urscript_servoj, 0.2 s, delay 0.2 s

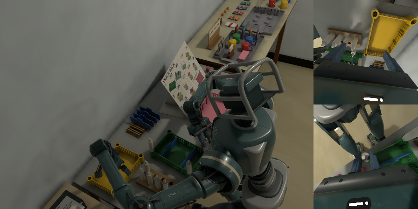R joints 72 31 -76 129 -72 88 -60, 205 -38 123, -48 19 -85, 37 93 0, 23. L joints 101 61 -91 89 -71 93 -65, 478 316 197, -3 -26 -97, 100 -8 -1, 110. Torso joints 263. Base. Camera -150 789 1291, 43 -57 -70, -85 -52 -10
servoj([1.2570, 0.5395, -1.3351, 2.2559, -1.2544, 1.5300, -1.0504]) # right
rq_move(202) # right
servoj([1.7667, 1.0727, -1.5904, 1.5565, -1.2358, 1.6229, -1.1317]) # left
rq_move(0) # left
set_torso([0.263])
set_base([0.000, 0.000, 0.0000])

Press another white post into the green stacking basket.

servoj([1.2334, 0.5389, -1.3675, 2.2484, -1.3094, 1.5231, -1.0668]) # right
rq_move(255) # right
servoj([1.7655, 1.0693, -1.5909, 1.5501, -1.2354, 1.6236, -1.1346]) # left
